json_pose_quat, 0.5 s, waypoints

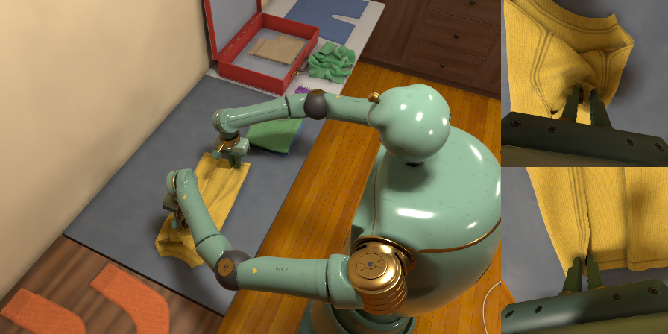R 599 -144 804, -13 -2 -99, 98 13 -13, 10. L 638 141 813, 13 2 -99, 98 12 13, 19. Base. Camera 181 622 1862, 27 -57 -78, -90 -44 1
{"right": {"position": [0.599, -0.144, 0.804], "rotation": [0.043, -0.658, -0.751, 0.047], "gripper": 0.010}, "left": {"position": [0.638, 0.141, 0.813], "rotation": [0.044, 0.663, 0.745, 0.049], "gripper": 0.019}, "base": [0.000, 0.000, 0.000]}

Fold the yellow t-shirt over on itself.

{"right": {"position": [0.631, -0.139, 0.811], "rotation": [-0.033, -0.658, -0.751, -0.045], "gripper": 0.029}, "left": {"position": [0.674, 0.148, 0.822], "rotation": [0.101, 0.657, 0.738, 0.114], "gripper": 0.030}}
